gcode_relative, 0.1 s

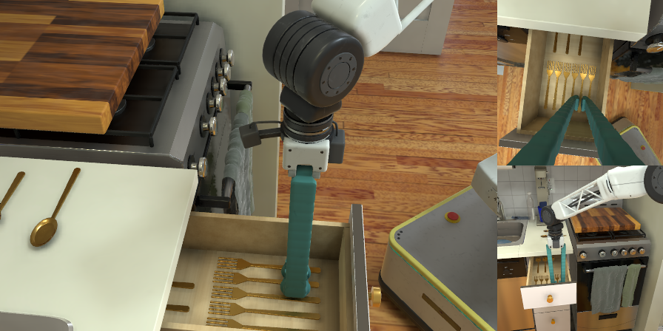R 890 27 791, 0 0 -100, -63 -78 0, 7. Camera 1266 472 1539, -41 -63 -66, -84 54 -1

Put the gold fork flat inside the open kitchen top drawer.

G91 G1 X0.1 Y0.0 Z3.1 A0.0 B0.0 C0.0 S15.0
